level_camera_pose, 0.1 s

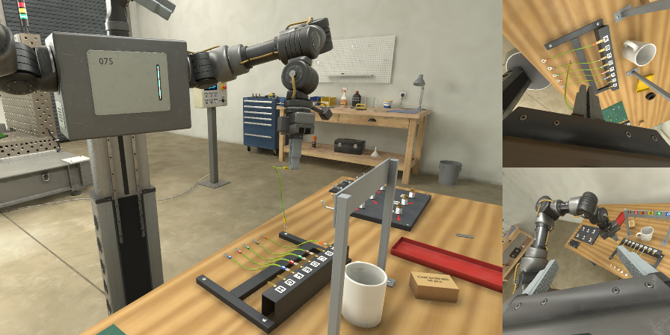R -187 -147 783, 83 50 26, 12 29 -95, 110. L 103 205 746, -7 97 -23, 21 -21 -96, 2. Camera 457, 0 27 96, 100 0 0
R453463446583550526512529405110 L526551437493597477521479404002

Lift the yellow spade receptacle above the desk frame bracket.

L526551437493597477521479404000
